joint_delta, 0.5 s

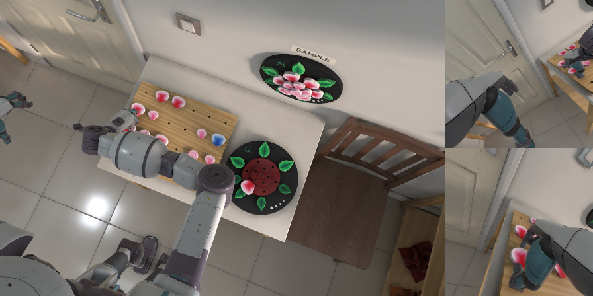R joints 65 3 -96 93 21 -96 107, 533 231 23, 0 1 -100, 97 -25 0, 25, tips 24 26 133, 25 90 135, 9 54 90. L joints 49 114 -72 133 47 -26 53, 379 521 235, 1 0 -100, -100 0 -1, 119, tips 22 14 152, 30 -130 154, 6 -130 154. Torso joints 561. Base. Camera 288 -267 1412, 21 8 -97, 36 -93 0

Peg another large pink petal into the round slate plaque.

R513501506517514484500485t500508498i501493498m500500494 L500499499500500500500500
